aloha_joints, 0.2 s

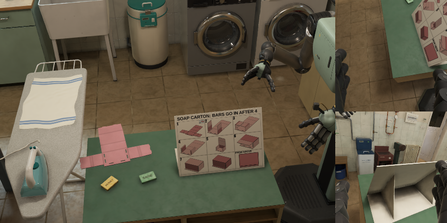R joints -7 18 8 138 -66 -3 124, 422 -33 300, 42 90 -7, 89 -40 21, 126, tips 0 -75 145, 23 74 147, 0 74 147, -23 74 147. L joints 72 126 -46 144 -57 11 -161, 380 445 400, 68 -3 -73, -21 -96 -15, 126, tips 0 76 145, 23 -74 147, 0 -74 147, -23 -74 147. Torso joints 796. Base. Camera 998 1549 1561, -6 -75 -66, -99 11 -4
[1.254, 2.206, -0.810, 2.510, -0.993, 0.193, -2.817, 1.00, 0.000, 0.076, 0.145, 0.023, -0.074, 0.147, 0.000, -0.074, 0.147, -0.023, -0.074, 0.147, -0.118, 0.312, 0.132, 2.401, -1.158, -0.057, 2.164, 1.00, 0.000, -0.075, 0.145, 0.023, 0.074, 0.147, 0.000, 0.074, 0.147, -0.023, 0.074, 0.147, 0.796, 0.000, 0.000, 0.000]

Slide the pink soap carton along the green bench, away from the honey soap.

[1.252, 2.204, -0.809, 2.509, -0.994, 0.192, -2.817, 1.00, 0.000, 0.076, 0.145, 0.023, -0.074, 0.147, 0.000, -0.074, 0.147, -0.023, -0.074, 0.147, -0.117, 0.312, 0.131, 2.401, -1.158, -0.058, 2.164, 1.00, 0.000, -0.075, 0.145, 0.023, 0.074, 0.147, 0.000, 0.074, 0.147, -0.023, 0.074, 0.147, 0.796, 0.018, -0.060, 0.074]
